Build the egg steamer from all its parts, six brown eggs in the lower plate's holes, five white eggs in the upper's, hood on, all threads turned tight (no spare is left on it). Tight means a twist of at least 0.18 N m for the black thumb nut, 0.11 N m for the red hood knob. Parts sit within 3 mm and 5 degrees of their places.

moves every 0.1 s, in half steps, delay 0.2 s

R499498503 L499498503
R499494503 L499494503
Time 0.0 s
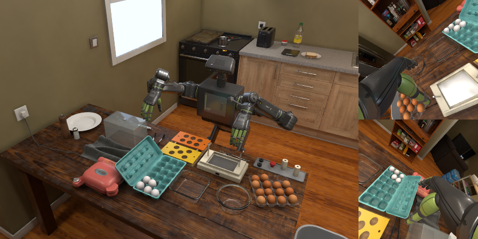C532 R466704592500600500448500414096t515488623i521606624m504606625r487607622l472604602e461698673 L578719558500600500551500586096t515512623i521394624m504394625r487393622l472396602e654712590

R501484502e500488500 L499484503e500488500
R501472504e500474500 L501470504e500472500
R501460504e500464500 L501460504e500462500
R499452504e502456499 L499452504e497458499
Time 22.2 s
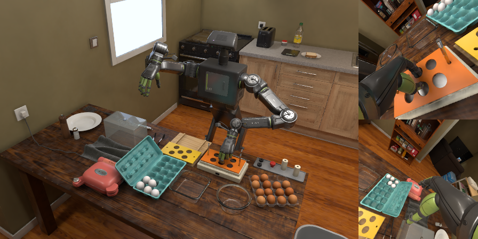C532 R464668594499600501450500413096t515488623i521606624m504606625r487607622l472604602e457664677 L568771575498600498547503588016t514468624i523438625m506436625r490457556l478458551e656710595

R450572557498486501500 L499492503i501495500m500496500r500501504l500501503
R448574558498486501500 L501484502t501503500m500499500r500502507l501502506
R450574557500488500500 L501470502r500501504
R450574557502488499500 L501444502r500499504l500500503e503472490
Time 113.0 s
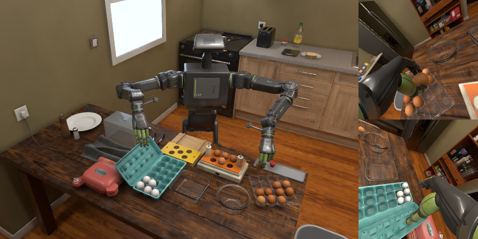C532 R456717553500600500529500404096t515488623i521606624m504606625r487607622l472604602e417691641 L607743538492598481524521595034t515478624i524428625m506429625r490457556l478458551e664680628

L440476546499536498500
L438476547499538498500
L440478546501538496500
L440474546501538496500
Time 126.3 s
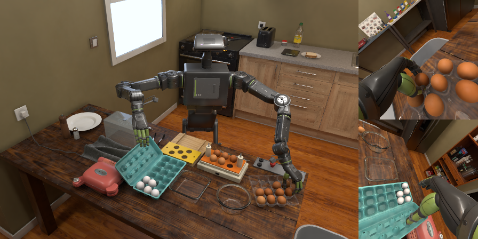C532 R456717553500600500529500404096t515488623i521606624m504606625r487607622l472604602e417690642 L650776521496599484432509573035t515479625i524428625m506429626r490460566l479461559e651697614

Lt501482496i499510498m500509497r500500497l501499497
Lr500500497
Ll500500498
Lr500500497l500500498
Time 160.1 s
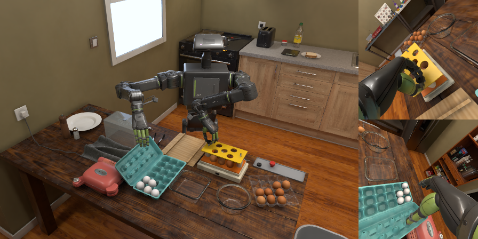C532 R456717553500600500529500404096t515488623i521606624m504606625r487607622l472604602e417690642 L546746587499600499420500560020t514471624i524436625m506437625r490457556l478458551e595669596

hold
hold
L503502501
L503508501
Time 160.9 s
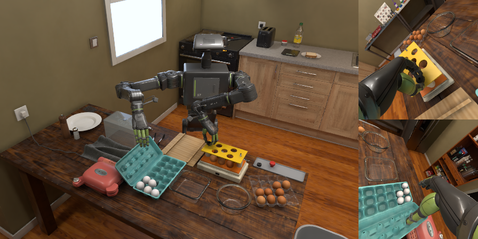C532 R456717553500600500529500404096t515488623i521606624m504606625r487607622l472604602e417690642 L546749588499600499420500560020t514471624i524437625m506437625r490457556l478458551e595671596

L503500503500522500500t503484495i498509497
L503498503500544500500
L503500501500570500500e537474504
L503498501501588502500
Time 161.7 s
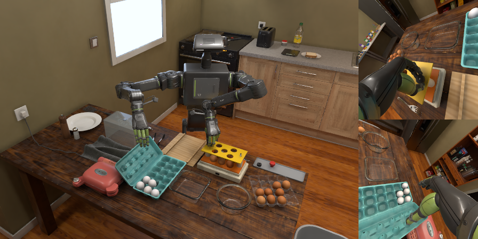C532 R456717553500600500529500404096t515488623i521606624m504606625r487607622l472604602e417690641 L546749587499600500493500600020t516471624i524436625m506437625r490457556l478458551e612666598

L501498502500596500500t500484495m501506497
L499498504500596500500e561476530
L499498504503594501500
L501498504503590501500e495436523
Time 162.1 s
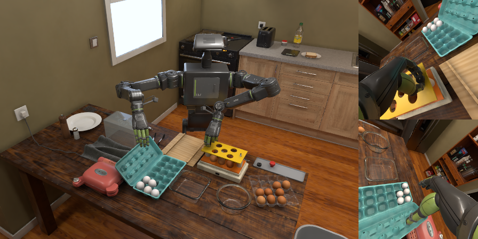C532 R456717553500600500529500404096t515488623i521606624m504606625r487607622l472604602e417690642 L546750587499600501560500580020t515471624i524436625m506436625r490457556l478458551e629663603

L501496504501564502500
L501496504499530503500
L501496504501514502500
L501498504500510500500
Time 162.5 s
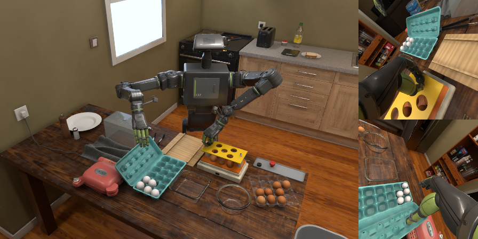C532 R455717553501600500529500404096t515488623i521606624m504606625r487607622l472604602e417690642 L546749587499600501590500544020t515471624i524436625m507436625r490457556l478458551e627653606

L501498504500510500500
L501496504500510500500
L502498506502510499500e470476504
L502498506502510499500
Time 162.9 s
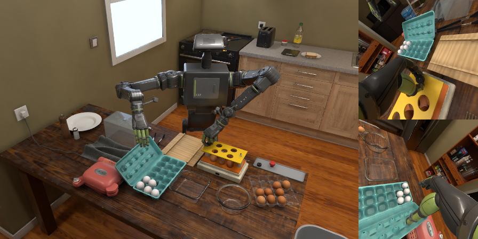C532 R456717553500600500529500404096t515488623i521606624m504606625r487607622l472604602e417690642 L546749587499600501593500537020t514471624i524436625m507436625r490457556l478458551e623649607

L502498506500508500500
L486500507496510501500e497514491
L467502509495510504500t502485496m499508497e562592472
L481496507499510503500t504482496i499505499m499505499e610658477
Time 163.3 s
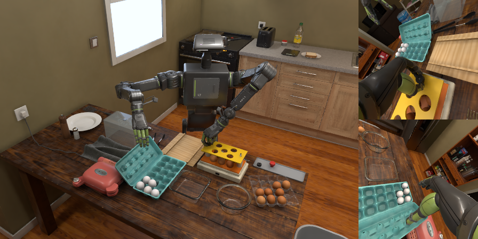C532 R456717553500600500529500404096t515488623i521606624m504606625r487607622l472604602e417690642 L545750587499600501595501530020t513473624i523439624m507438624r490457556l478458551e620647607

L518494498504510499500t506480495i499500500m500503499e612662499
L527496497505510496500t505479495i500501500e565594509
L516498499501510497500t502486496i499508497m500509496e521530505
L508498499499510498500t499489497i498512497m499512496
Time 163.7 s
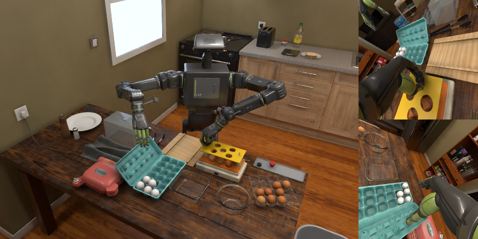C532 R456717553500600500529500404096t515488623i521606624m504606625r487607622l472604602e417690642 L545749588499600502598500522019t517468624i524434625m507434626r490457556l478458551e639674605

L508498499500510500500
L509498501502510499500e497500499
L511498501501512497500e497498499
L510500499499530498500e499518496
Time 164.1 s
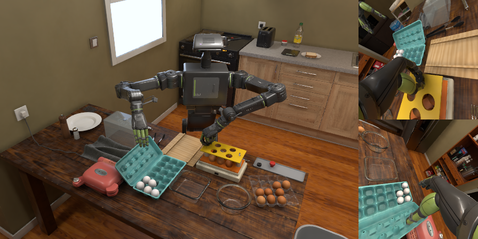C532 R455717553500600500529500404096t515488623i521606624m504606625r487607622l472604602e417690642 L545749588499600502599501514019t517469624i523434626m506434626r490457556l478458551e639675606

L508498499499552498500t497489496i499512496
L508498499499564498500
L508500499502578499500
L508498497501592497500e444540473
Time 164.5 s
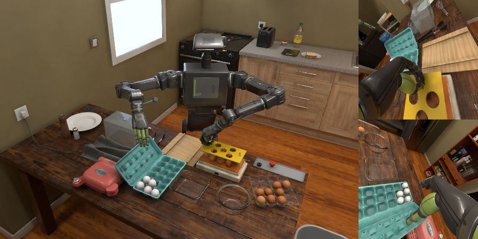C532 R456717553500600500529500404096t515488623i521606624m504606625r487607622l472604602e417690642 L546749588500600501598500481019t516469624i524435625m506434626r490457556l478458551e637682604

L508498499499598498500e426526469
L508498499499598498500e418516471
L508498499499598498500e412506473
L508498499499598498500e410500478
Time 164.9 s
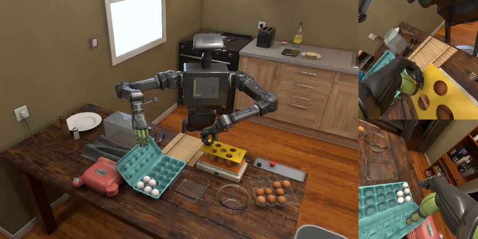C532 R456717553500600500529500404096t515488623i521606624m504606625r487607622l472604602e417690642 L546749588501600500563500422019t514469624i524436625m506434626r490457556l478458551e624689598

L509498501499598498500i498508497m500512495e409498483
L507498502501596496500t503487497i499507498e416494491
L507496502501582496500
L507496502499560496500t504485496m500509496
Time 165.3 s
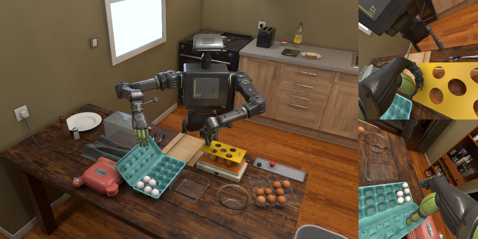C532 R456717553500600500529500404096t515488623i521606624m504606625r487607622l472604602e417690641 L546750588501600500497500400019t512471624i523439624m506435625r490457556l478458551e606688594

L507496502499534498500
hold
hold
L509496501499498496500t503488497i499503499m499506498
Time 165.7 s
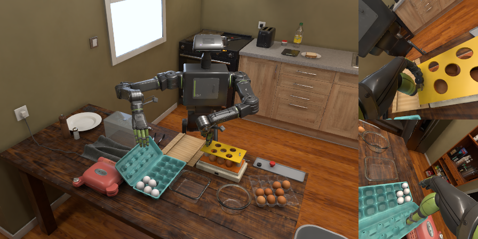C532 R456717553500600500529500404096t515488623i521606624m504606625r487607622l472604602e417691641 L546749588501600499469500405019t513472624i523439624m507436625r490457556l478458551e601688594

L509496501499496496500t501496499i500501499m500502499
L507496502499496498500t500501500i500499500m500499500
L507498502499492498500t500503500i500497500m501497500
L503498501500472500500t501504500i500496501m500496500e508498499
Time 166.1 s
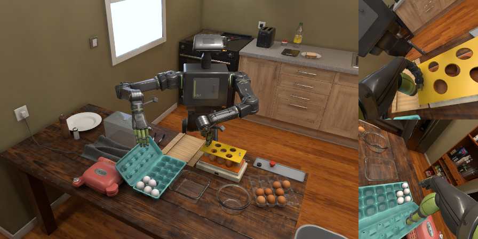C532 R456717553500600500529500404096t515488623i521606624m504606625r487607622l472604602e417691641 L546749588501600499470499405020t512473624i523439624m506435625r490457556l478458551e601688594

L497498503501448502500i500496500
L497498503501424502500i500497500r500501502l500501501
L499500504500406500500t501500500i500497500r500502504l500502504e570506507
L501496502500398500500t501500500i500497501r500503505l500501503
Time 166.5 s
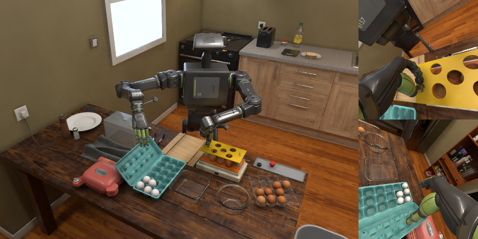C532 R456717553500600500529500404096t515488623i521606624m504606625r487607622l472604602e417689642 L546750588501600500506500400028t513476624i523435624m506431625r490457556l478458551e608689595

L501496502500396500500r500501506l501502503e588496521
L501496502498396501500t501500500l501501504
L501496502498396501500i500499500r500500504l500500503e581474527
L501498502499404503500l500500503
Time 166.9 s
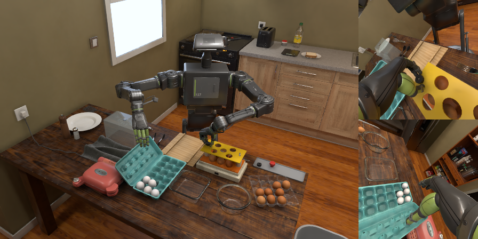C532 R456717553500600500529500404096t515488623i521606624m504606625r487607622l472604602e417689642 L545749588502600500574499433030t514476624i523432625m506431625r490460562l479461555e627688599

L501496502499412503500r500500502e541448522
L501496502500424500500m500499500r500500502l501501502
L501498502500436500500e506432511
L501498502501446502500
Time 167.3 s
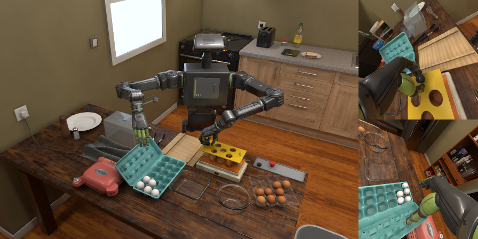C532 R456717553500600500529500404096t515488623i521606624m504606625r487607622l472604602e417690642 L545749587501600500600499492030t514476624i523431625m506431625r490460565l478461558e637677604

L501498504501450502500l500500501e496458506
L502500506500448500500e505498502
L501498504500444500500e517546500
L502498499500438500500e518572498
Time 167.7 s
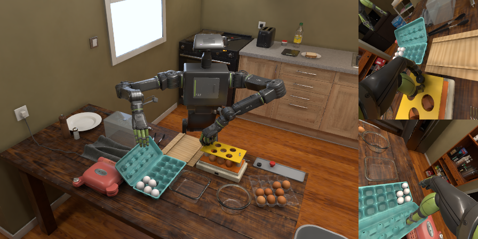C532 R455717553500600500529500404096t515488623i521606624m504606625r487607622l472604602e417690642 L545749588501600501595499530030t514476624i523431625m506430625r490460566l479461559e636669605

L504498499500430500500
L500496500498416501500
L498498501498404501500
L498498501498396501500
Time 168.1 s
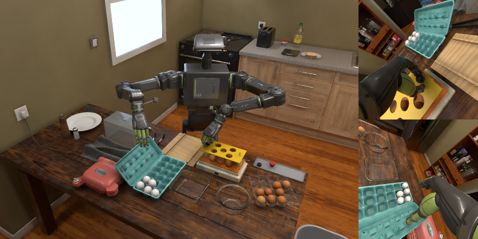C532 R456717553500600500529500404096t515488623i521606624m504606625r487607622l472604602e417690641 L545749588500600501567499574030t514476624i523431625m506430625r490460566l479461560e636682603

L501498502500394500500e405524465
L503500503500394500500
L503500503499394498500e394502475
L504502505501396497500e392472480
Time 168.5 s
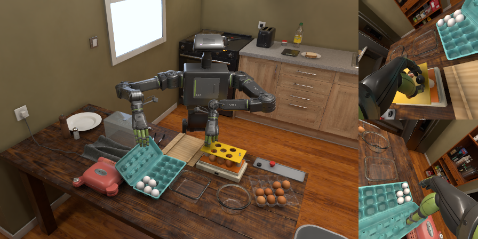C532 R455717553500600500529500404096t515488623i521606624m504606625r487607622l472604602e417690642 L545749588498600500496500600030t514476624i523431625m506430625r490460566l479461560e619689597

Re500500500 L502498506501398497500e397444491
L502498506501414497500e417446499
L503498503499434498500e444460503
L503496501500464500500
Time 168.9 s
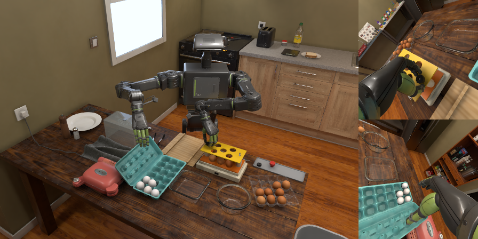C532 R455717553500600500529500404096t515488623i521606624m504606625r487607622l472604602e417690642 L545750588499600500431500572030t514476624i523431625m506430625r490460566l479461560e599680594

L503498501
hold
hold
hold
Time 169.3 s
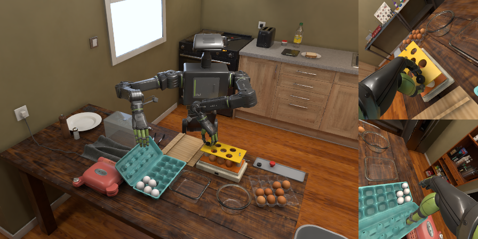C532 R456717553500600500529500404096t515488623i521606624m504606625r487607622l472604602e417690642 L545750588499600499420500560030t514476624i523431625m506430625r490460566l479461560e596678594

Le504512499
Le506528498
Lt501497500i500503500m500503500e506538498
Lt501495500i500504500m500505500e506536498
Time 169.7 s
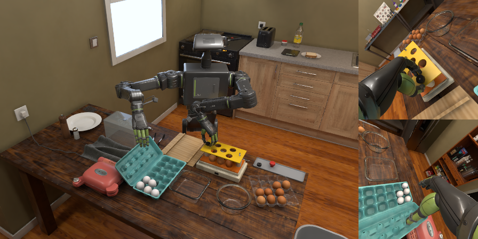C532 R456717553500600500529500404096t515488623i521606624m504606625r487607622l472604602e417690642 L545750588499600500420500560030t514476624i523431625m506430625r490460566l479461560e597681594

L503500503500504500500i500504500
Lt500496500i500504500m500505500e500510500
L503498501500504500500t500501500i500504500m500505500
L503498501500506500500i500499500m500505500
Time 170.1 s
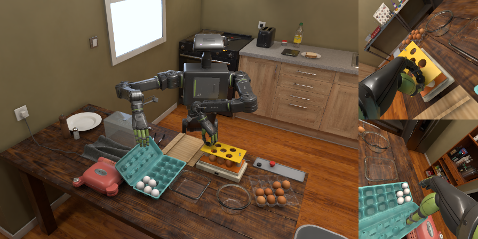C532 R456717553500600500529500404096t515488623i521606624m504606625r487607622l472604602e417690642 L545750588499600500421500562023t515473624i523435625m506435625r490460566l479461560e598686594

Li500499500m500505500
L501498502498504501500t500493499i500503499m500502499r500500499
L501498502498506501500t501487497i499507498m500504497r500500497l501500498
L501498502500522500500t500491498i500505499m500502498
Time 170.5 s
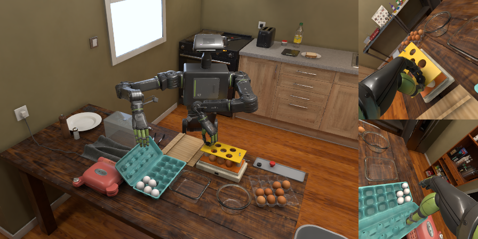C532 R456717553500600500529500404096t515488623i521606624m504606625r487607622l472604602e417690641 L545750588499600499423500564022t515474624i524435625m507439626r490460566l479461560e599686594

L500496500500544500500t501491498i499505499m499504498r500500497l501500497
L500496500499570503500t501490497m499505498r500500497l501500497
L500496500501590502500t501488497i499507498m500506498r500500497
L500496500500600500500t502486497i499508498r500500497l500500498e580464510
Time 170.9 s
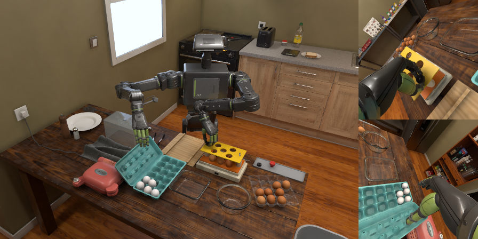C532 R456717553500600500529500404096t515488623i521606624m504606625r487607622l472604602e417690641 L545750588499600500455500589019t515471624i523436625m506438625r490460562l479461556e604683594

L500496500500602500500t502485496i499509497m500507497r500500497l500500498
L499496503501604502500t502484496l500500498e593472525
L497496503501604502500t502484495r500499497l500499498
L498496505501602502500l500499498e579474532
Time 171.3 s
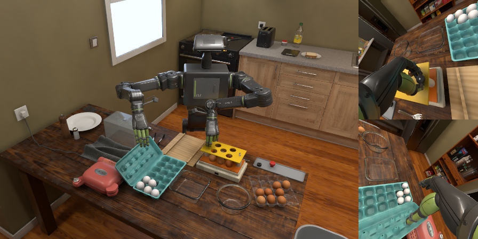C532 R456717553500600500529500404096t515488623i521606624m504606625r487607622l472604602e417690642 L545750588499600501520499598019t515471624i523436625m506439625r491460559l479461554e622676598

L498496507501600502500
L498496507501584502500e531462521
L498496507501562502500r499499499l500499499
L498496507501550502500
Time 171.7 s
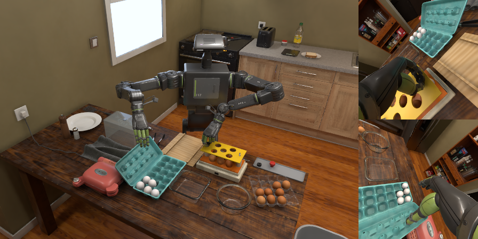C532 R456717553500600500529500404096t515488623i521606624m504606625r487607622l472604602e417690642 L545750588500600501579499561018t515471624i523436625m506438625r491459557l479460552e634670604

L499496509501546502500
L501496508501544502500
L500496506500542500500r500498499l500499500e487488498
L498496505500540500500e513540494
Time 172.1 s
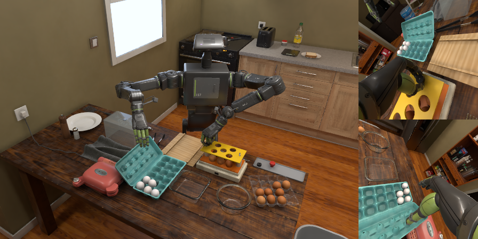C532 R456717553500600500529500404096t515488623i521606624m504606625r487607622l472604602e417690642 L545750588500600501595500530018t514471624i523436625m506438625r490459556l478459551e632661605

L498496507503540501500e527572493
L500494506503540501500e528582495
L501494508502542499500e517580494
L501496508500560500500e499588490
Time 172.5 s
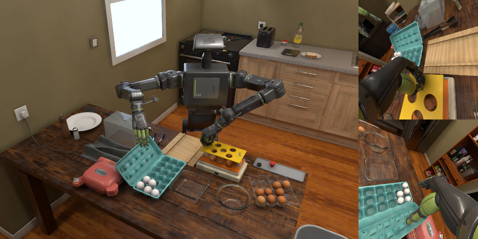C532 R456717553500600500529500404096t515488623i521606624m504606625r487607622l472604602e417690642 L545750587500600501600500501018t515471624i523436625m506439625r490457556l478458551e636673604

L501496508500584500500e473576482
L502496506502598499500
L502496506502602499500
L502496506500606500500e412520471
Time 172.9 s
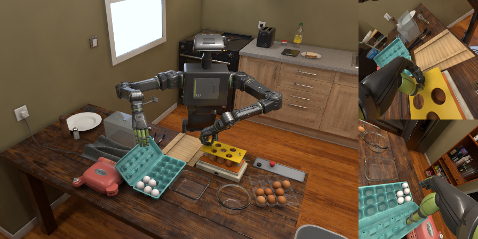C532 R456717553500600500529500404096t515488623i521606624m504606625r487607622l472604602e417690642 L545750588501600501585499448018t515471624i523436625m506439625r490457556l478458551e631688601

L504496505500606500500
L504496505500604500500e404498480
L506496504500604500500e404482485
L506496504499590498500
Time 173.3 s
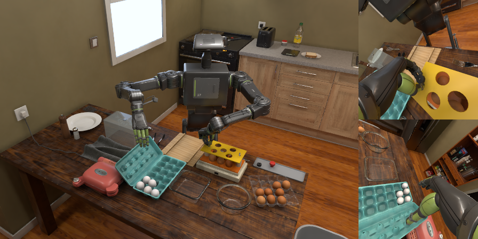C532 R456717553500600500529500404096t515488623i521606624m504606625r487607622l472604602e417690642 L544750588501600500524500403018t515471624i523436625m506439625r490457556l478458551e612691595

L506496504499572498500
L505496502500544500500
L505496502
hold
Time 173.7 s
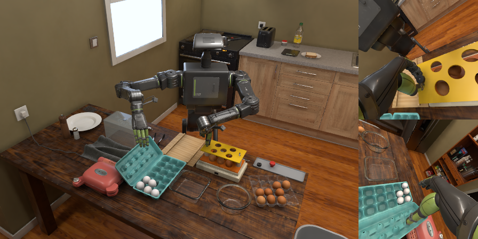C532 R455717553500600500529500404096t515488623i521606624m504606625r487607622l472604602e417689642 L544750589501600500471500404018t515471624i523436625m506439625r490457556l478458551e600689594

hold
Lt502485496i499508498m500505498
L505496502497496499500t501493498i500504499m500502499
L505496502497494499500t500501500i500499500m500499500
L505496502500490500500t500503500i500497500m500497500e502492499
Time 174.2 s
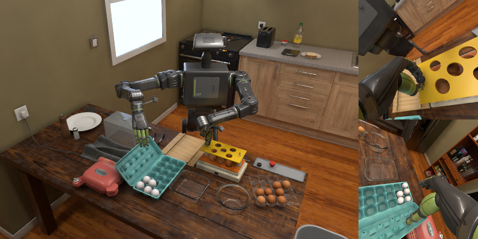C532 R456717553500600500529500404096t515488623i521606624m504606625r487607622l472604602e417689642 L544750589501600500470500404019t515471624i523436625m506439625r490457556l478458551e600689594

L503498501501470502500t500504500i500495500m500495500
L502498499500444500500i500496500m500496500
L503500501500416500500i500498500e561510504
L503498501500396500500m500497500r500502504l501502502
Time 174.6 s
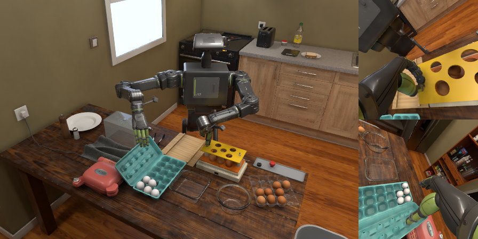C532 R456717553500600500529500404096t515488623i521606624m504606625r487607622l472604602e417689642 L545750589501600500486500401026t514475624i524433625m506435625r490457556l478458551e604689594

L501496502501386502500i500499500m500497500l500501503e597498517
L501498502499384503500r500502507l501502505
L501498502498382501500t500499500r500500504l500501503e597478530
L501496502498388501500r500500503l501502503
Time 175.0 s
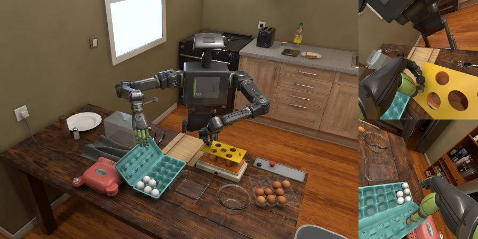C532 R456717553500600500529500404096t515488623i521606624m504606625r487607622l472604602e417690642 L545750588501600501559500419030t515476624i524431625m506432625r490459559l478459553e624688598

L501496504501408502500r500500502l501501503e558456527
L501496502499428504500r500500502e529444517
L502498499499436503500r500500502
L503500501500442500500r500500502l500500501e490426508
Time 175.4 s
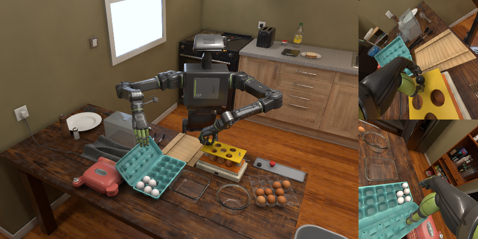C532 R456717553500600500529500404096t515488623i521606624m504606625r487607622l472604602e417690642 L545749588500600501598500481030t515476624i524431625m506431625r490459563l479461558e636678603

L503498503500446500500t501500500e487440506
L502498506500450500500r500501501e501486504
L502498506500452500500e520532502
L503498501501450502500e523560500
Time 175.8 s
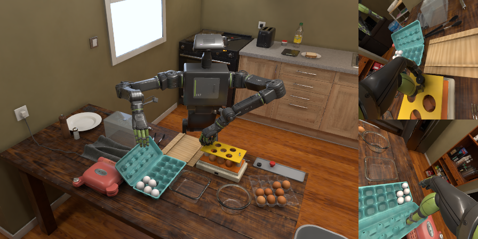C532 R455717553500600500529500404096t515488623i521606624m504606625r487607622l472604602e417690642 L545750588500600500598500522030t515476624i524431625m506431625r490459566l479461559e636668605

L502498499500444500500e511564496
L502498499500428500500
L500498500498414501500
L500498500498402501500e441534470
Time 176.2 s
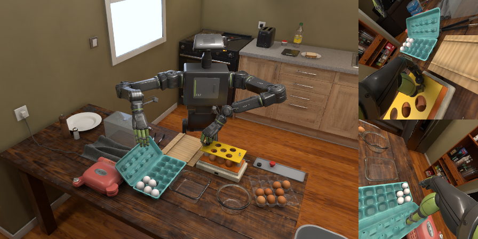C532 R456717553500600500529500404096t515488623i521606624m504606625r487607622l472604602e417690642 L545750589500600501581500558030t515476624i524431625m506431625r490460566l479461559e638681604

L501498502500392500500
L503498503500384500500e392526463
L503500503499384498500e388522469
Re500500500 L503500503501386497500e385492479
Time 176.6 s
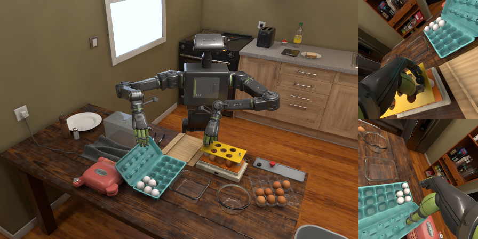C532 R456717553500600500529500404096t515488623i521606624m504606625r487607622l472604602e417690642 L545750588498600500519500598030t515476624i524431625m506431625r490460566l479461559e622688597

Re500500500 L504500505501386497500e385452487
L504500505501402496500e403438495
L504498505499424498500e433454502
L503496503500454500500
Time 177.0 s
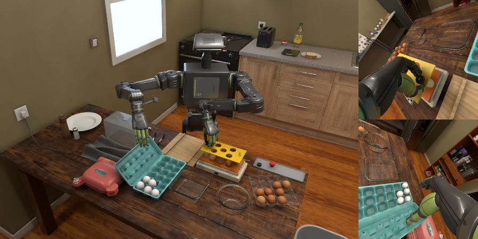C532 R456717553500600500529500404096t515488623i521606624m504606625r487607622l472604602e417690642 L545750589499600499440500580030t515476624i524431625m506431625r490460566l479461559e600682594

hold
hold
hold
L503500501500502500500t500497500i500503500m500503500
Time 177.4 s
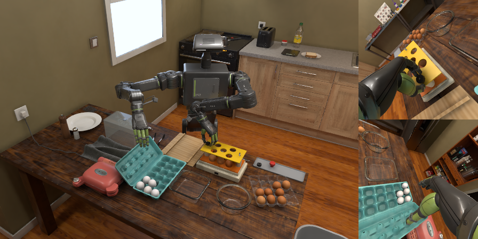C532 R456717553500600500529500404096t515488623i521606624m504606625r487607622l472604602e417690641 L545750589499600499420500560030t515476624i524431625m506431625r490460566l479461559e596679594

L501500502500504500500t500495500i500504500m500504500
L503500501500504500500i500504500m500504500
L503500501500504500500t500501500i500504500m500504500e498490501
L503498501500506500500i500504500m500504500e498492501
